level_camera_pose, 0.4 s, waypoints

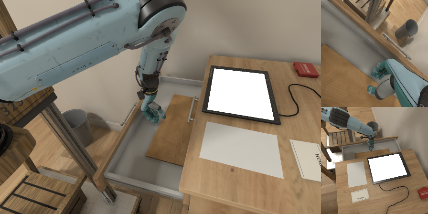R -25 594 619, 59 79 -17, -76 62 22, 30, tips 15 24 124, 21 69 125, 4 69 125, -12 70 122, -27 72 110. Camera 1290, -2 65 76, 100 3 0
R494648405559579483424562522030t500500500i500500500m500500500r500500500l500500500

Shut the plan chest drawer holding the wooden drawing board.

R489636414562575477430566526024t500503500i500496500m499495500r500494500l500496500
